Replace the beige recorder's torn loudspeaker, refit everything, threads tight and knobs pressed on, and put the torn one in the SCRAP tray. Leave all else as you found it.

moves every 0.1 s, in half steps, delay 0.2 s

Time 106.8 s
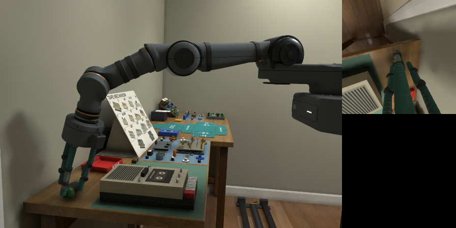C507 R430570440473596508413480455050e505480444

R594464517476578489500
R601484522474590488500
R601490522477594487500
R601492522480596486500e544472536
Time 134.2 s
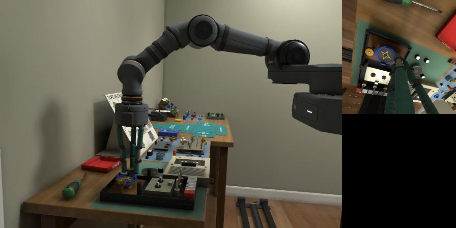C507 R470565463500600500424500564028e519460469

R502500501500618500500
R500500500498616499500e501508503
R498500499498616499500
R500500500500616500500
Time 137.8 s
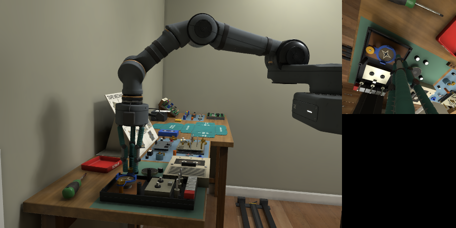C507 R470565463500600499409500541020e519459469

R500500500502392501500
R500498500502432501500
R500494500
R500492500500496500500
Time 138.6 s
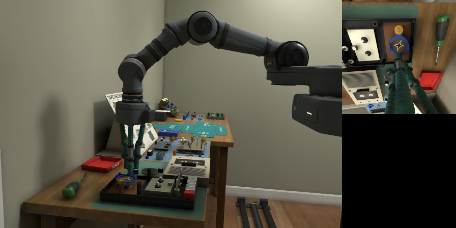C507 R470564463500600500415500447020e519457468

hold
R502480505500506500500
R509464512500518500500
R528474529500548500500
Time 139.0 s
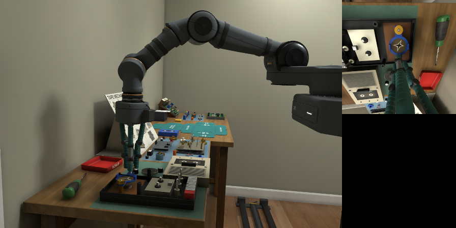C507 R470563463500600500415500447020e519457468

R545496546498578499500e531484537
R551508557498592499500e539492544
R554510560498596499500
R555512559498598499500
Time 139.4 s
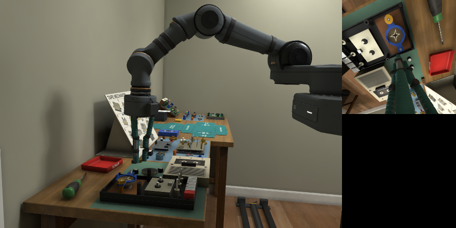C507 R477559471500600500401500488020e524452473

R554510556499598497500
R554512556499598497500
R553512558500598500500
R554510560500598500500
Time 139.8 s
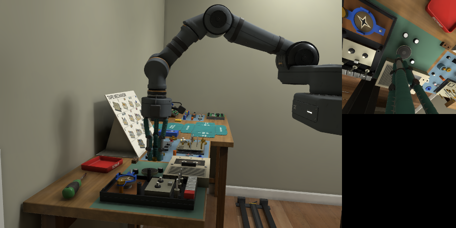C507 R489561484500600500419500559020e533449482

R555510559498598499500e536500541
R553512558499598497500e543502539
R551512557501596498500e538502535
R548510554500590500500e530496534
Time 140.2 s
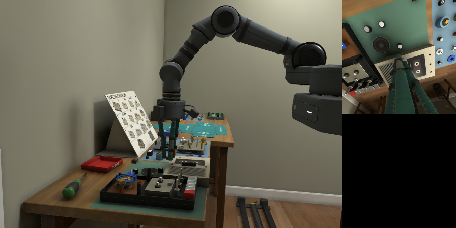C507 R501564496500600500481500598020e541448491

R543512546500576500500e525502530
R525516526500544500500
R507520509500516500500
R500516500
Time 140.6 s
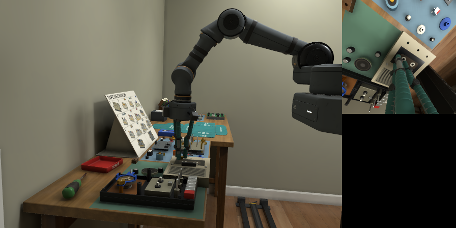C507 R511567507500600500543500590020e549449499

hold
hold
hold
R501502498500500500512
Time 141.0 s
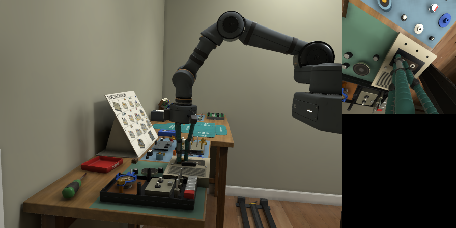C507 R511569508500600500544500590020e548450499

hold
hold
hold
hold
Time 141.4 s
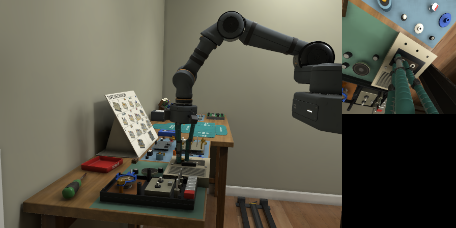C507 R511569507500600500544500590028e548450499

hold
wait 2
R498480499
R494460493500506500500
R480452467500530500500
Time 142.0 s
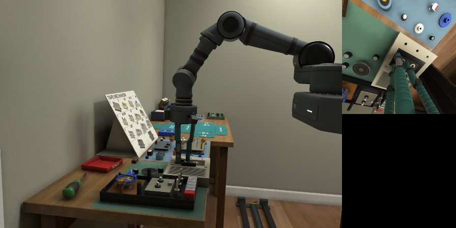C507 R511569507500600500544500590032e548450499

R461456439500556500500
R442472415500576500500
R436490402498588499500
R435500399498592499500
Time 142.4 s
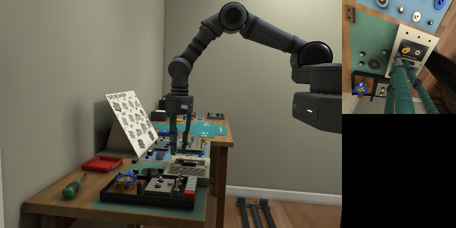C507 R505559498500600500569500573032e548444494

R434500401500594500500e459528438
R435500399499594502500
R433500399499594502500
R432500401497594501500
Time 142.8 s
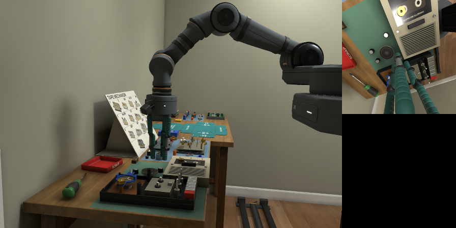C507 R490559476501600500599499511032e538448481

R434502401497594501500
R436500402499590502500
R440500408500584500500
R453500430500566500500
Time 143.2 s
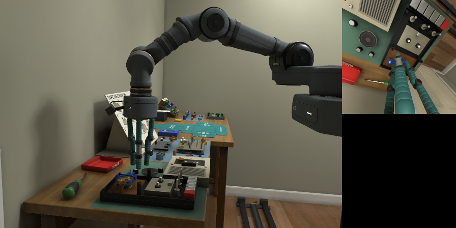C507 R475559454501600500583499444032e527455467

R470500455499544502500
R486500480499522504500
hold
hold
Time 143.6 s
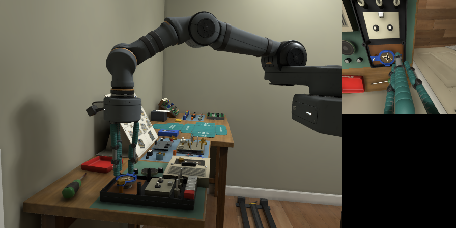C507 R466559441501600500550500413032e518461455

hold
hold
R500512500
R501526503
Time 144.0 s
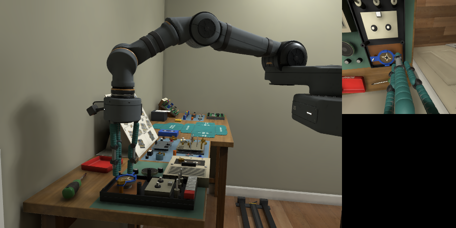C507 R466559441500600499550500413032e518461455

R499532502e496526500
R500530500e496530500
R501518498e498518499
Re499504497
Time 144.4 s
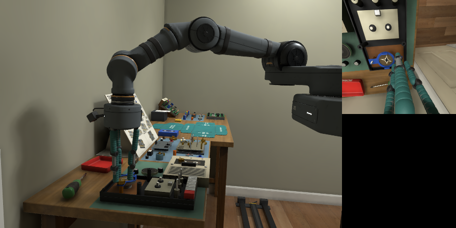C507 R466564441500600499550500414032e518464455

hold
R497498501500500500480
R499500502
hold
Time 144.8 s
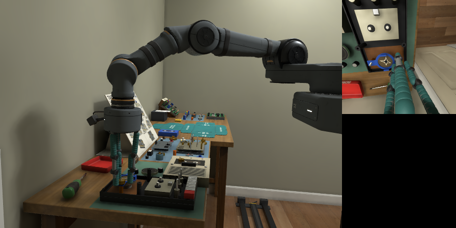C507 R466566441500600499550500414032e518466455

hold
hold
hold
hold
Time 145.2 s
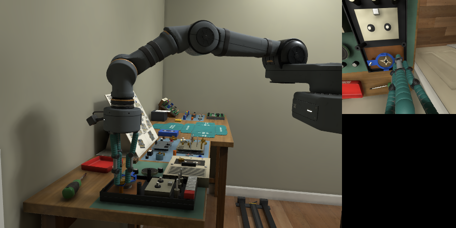C507 R466566441500600499550499414020e517466455

hold
R500500500502450501490
R500500500502400501500
R500500500502384501500
R500500500502384501500
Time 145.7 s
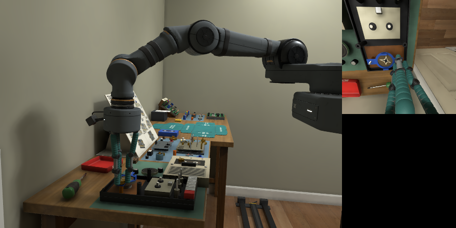C507 R466566441500600500563500422020e517466455

R500500500502384501500
R500500500502384501500e501496498
R500500500502382501500
R500500500502382501500
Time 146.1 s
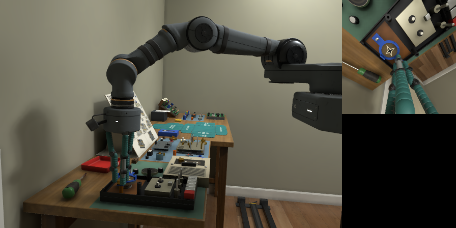C507 R466566441500600500600500499020e516464454

R500500500502384501500
R500500500502384501500
R500500500502382501500e501498498
R500500500502382501500
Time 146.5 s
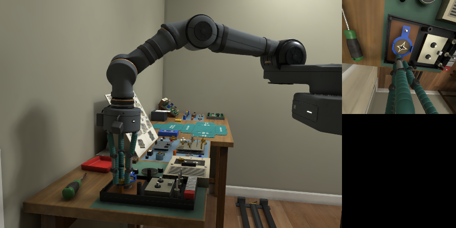C507 R466565441500600500564500577020e516463454

R500500500502384501500
R500500500502384501500
R500500500502382501500
R500500500502382501500e502504501
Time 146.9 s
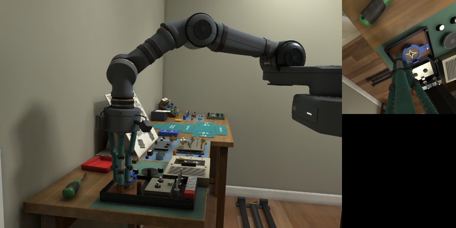C507 R466565441500600500480500598020e515462454

R500500500502384501500
R500500500502384501500
R500500500502382501500
R500500500502382501500
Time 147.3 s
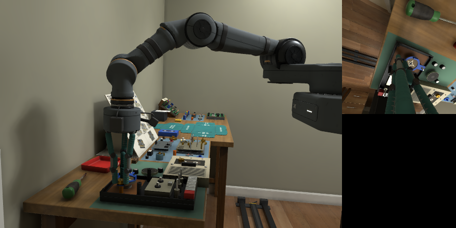C507 R466565441500600499411500546020e515462454

R500500500502384501500
R500500500502392501500
R500500500502432501500
R500500500502476501500
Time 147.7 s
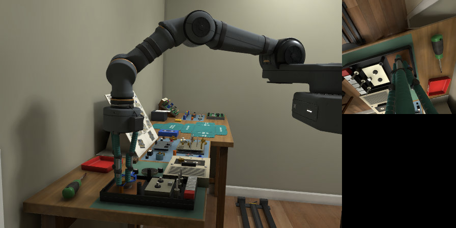C507 R466565441501600499408500460020e514460453

hold
hold
R500500500500500500510
R500500500500508500508
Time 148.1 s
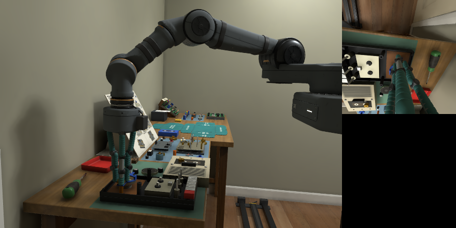C507 R466565441501600500425500434020e514460453

R500500500500550500500e504504501
R500500500500594500500
R499498502500614500500
R498498499500616500500e506502502
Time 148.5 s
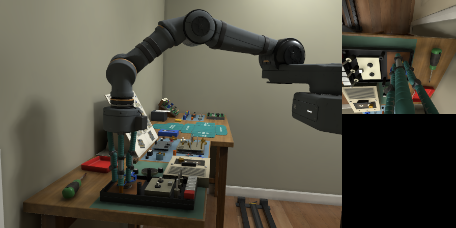C507 R466565441501600500415500447028e514460453

R500500500500616500500
R500500500500618500500
R500500500497618501500
R500500500497616501500e502506505
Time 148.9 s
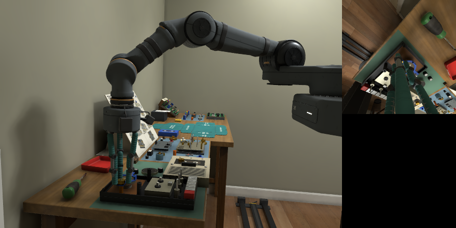C507 R466565441500600500405500531028e515461453

R500500500498616499500
R500500500498618499500
R501502498500618500500e506510502
R501500498500616500500
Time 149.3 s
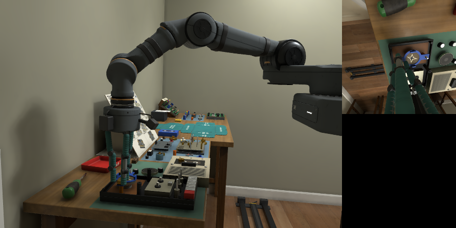C507 R466565441500600500465500593028e515462454

R500500500498616499500
R499502502498616499500
R498500499500616500500
R500500500500618500500
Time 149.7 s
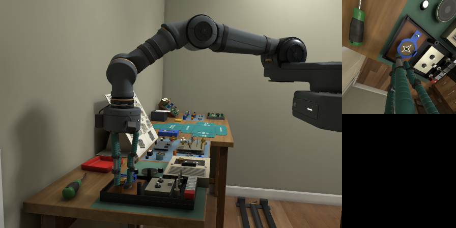C507 R466565441501600500551500586028e516463454

R502498501499618502500
R502500501500616500500e508506503
R500500500500616500500
R498500499500618500500
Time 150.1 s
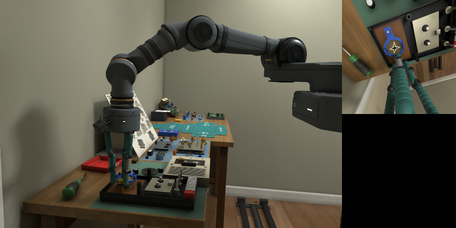C507 R466565441500600500599500515028e516463454

R498498499498618499500
R502500501498608499484e504512506
R499500502500566500500
R500502500500514500500
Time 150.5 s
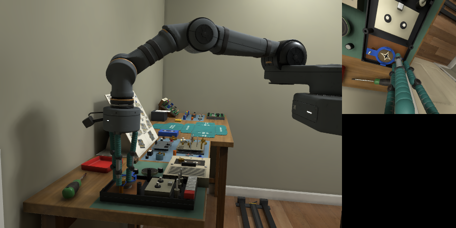C507 R466565441500600500574500432028e517465454

R501502498500454500500
R501502498502406501500
R500502500502386501500
R500502500500384500500
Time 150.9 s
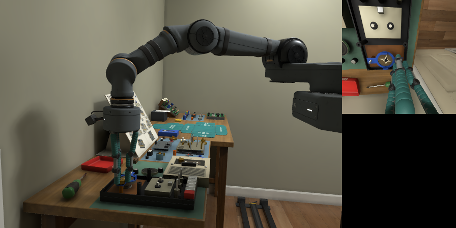C507 R466565441500600500563500423021e517466455

R500502500500384500500
R500502500502382501500e503498499
R500502500502382501500
R500502500500382500500
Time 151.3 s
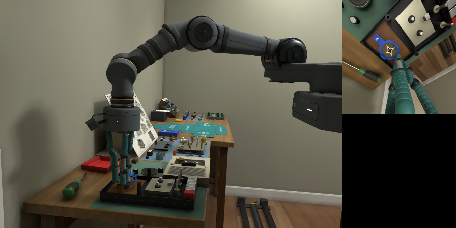C507 R466565441500600500600500499020e516464454

R500502500500384500500
R500502500502384501500
R500502500502384501500
R500502500502382501500e500504500
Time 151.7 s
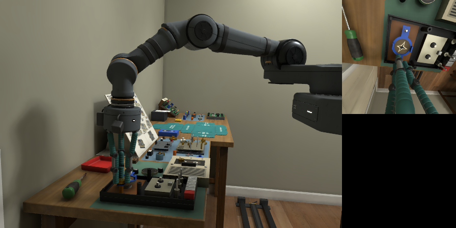C507 R466565441500600500564500577020e516462454

R500502500503382499500
R500502500502384501500
R500502500502384501500
R500502500502382501500
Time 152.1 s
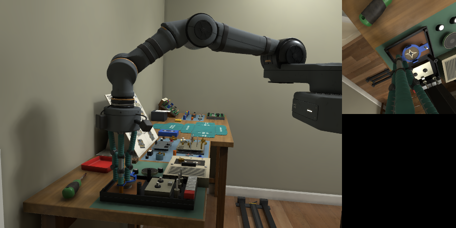C507 R466565441500600500480500598020e516462454

R500502500503382499500
R500502500503384499500e501504498
R500502500502384501500
R500502500502382501500
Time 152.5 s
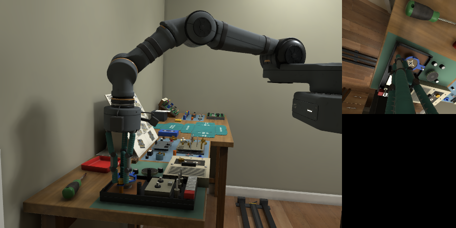C507 R466565441500600500411500546020e515460453

R500502500502382501500
R500502500502392501500
R500502500502432501500
hold
